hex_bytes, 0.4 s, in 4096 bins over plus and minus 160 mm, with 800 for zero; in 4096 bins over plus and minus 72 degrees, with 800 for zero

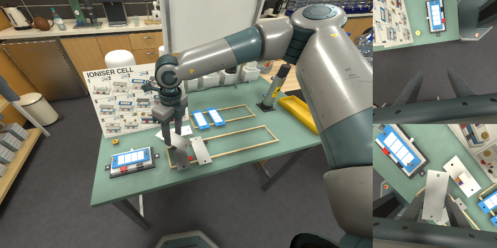R -50 430 353, -2 100 -4, 55 4 83, 55. L -452 219 280, 0 100 0, 28 0 -96, 66. Base. Camera 1334, 0 71 70, 100 0 0

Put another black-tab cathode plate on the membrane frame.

B724EF8127E47ED54EA828008008008008008007BE800800800
